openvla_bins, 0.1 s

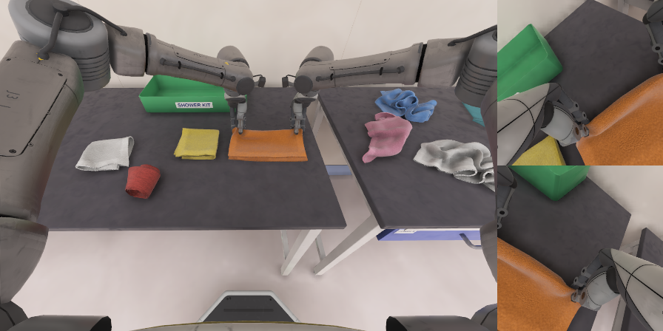R 177 -135 702, 0 93 38, 1 -38 93, 0, tips 16 38 135, 26 53 135, 7 55 137, -11 51 132. L -30 -136 703, 0 92 38, 0 38 -92, 0, tips 16 -37 135, 25 -52 135, 7 -52 136, -11 -52 131. Base. Head 0 49. Camera 482, 0 -66 -75

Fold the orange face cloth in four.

128 128 134 128 128 128 0 128 128 128 128 128 128 128 128 128 128 128 128 128 127 134 129 128 128 0 128 128 128 128 128 128 128 128 128 128 128 128 128 128 128 128 128
